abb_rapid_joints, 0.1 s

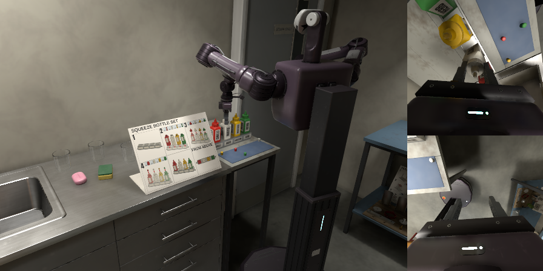R joints 130 53 -132 124 -71 14 -41, 402 -240 207, 0 0 -100, 26 -97 0, 64. L joints 114 30 -129 99 -61 16 -135, 500 165 151, 0 0 -100, -93 36 0, 38. Torso joints 871. Base. Camera -947 912 751, 85 -36 -39, -38 -92 1
T_ROB_R: MoveAbsJ [130.1,53.2,-131.5,123.9,-70.9,14.5,-40.5], vmax, fine, tool0;
T_ROB_R: g_MoveTo 64.1;
T_ROB_L: MoveAbsJ [114.1,30.2,-128.7,98.9,-61.0,16.3,-135.5], vmax, fine, tool0;
T_ROB_L: g_MoveTo 37.6;
Set_torso [871.2];
Set_base [0.0,0.0,0.0];

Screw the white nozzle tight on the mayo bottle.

T_ROB_L: MoveAbsJ [114.8,29.7,-129.7,99.0,-60.2,16.9,-142.6], vmax, fine, tool0;
T_ROB_L: g_MoveTo 27.7;
